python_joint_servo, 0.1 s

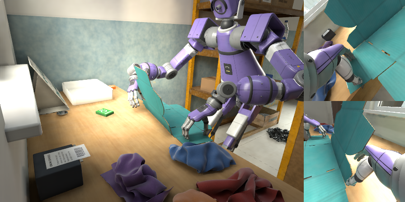R joints 56 30 -15 82 74 -74 -22, 542 -168 786, -20 40 -89, 80 59 8, 78, tips 15 2 125, 21 94 126, 4 95 126, -13 94 122. L joints 53 57 -44 112 39 -53 27, 490 219 757, 1 0 -100, -94 35 -1, 72, tips 15 -3 124, 21 -90 125, 4 -91 125, -13 -90 121. Torso joints 383. Base. Camera 1041 740 1155, -50 -80 -33, -85 53 2
right.servo_j([0.977, 0.530, -0.257, 1.428, 1.298, -1.286, -0.376])
right.gripper.move(0.078)
right.move_thumb(0.015, 0.002, 0.125)
right.move_index(0.021, 0.094, 0.126)
right.move_middle(0.004, 0.095, 0.126)
right.move_ring(-0.013, 0.094, 0.122)
left.servo_j([0.920, 0.993, -0.765, 1.960, 0.687, -0.930, 0.474])
left.gripper.move(0.072)
left.move_thumb(0.015, -0.003, 0.124)
left.move_index(0.021, -0.090, 0.125)
left.move_middle(0.004, -0.091, 0.125)
left.move_ring(-0.013, -0.090, 0.121)
torso.move(0.383)
base.move(0.000, 0.000, 0.000)

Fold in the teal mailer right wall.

right.servo_j([0.969, 0.527, -0.235, 1.393, 1.294, -1.256, -0.348])
right.gripper.move(0.073)
right.move_thumb(0.015, 0.005, 0.125)
right.move_index(0.021, 0.091, 0.125)
right.move_middle(0.004, 0.092, 0.125)
right.move_ring(-0.013, 0.091, 0.122)
left.servo_j([0.928, 0.981, -0.779, 1.936, 0.707, -0.946, 0.458])
left.gripper.move(0.073)
left.move_thumb(0.014, -0.003, 0.124)
left.move_middle(0.004, -0.093, 0.127)
